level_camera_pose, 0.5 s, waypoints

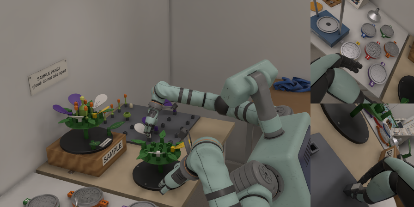R -51 875 1629, -16 98 7, -43 0 -90, 3, tips 13 29 105, 13 52 106, 5 36 62. L 35 641 959, 5 48 88, 73 -62 29, 81, tips 13 10 103, 18 -89 104, 3 -89 105. Base. Camera 1680, -1 41 91, 100 3 0
R487719657484598507457500410003t500500500i500500500m500500500 L509660490505548588573438529081t500500500i500500500m500500500 B500500500

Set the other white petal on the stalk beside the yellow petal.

R487716657484598507457500410000t501507498i501495499m500500498
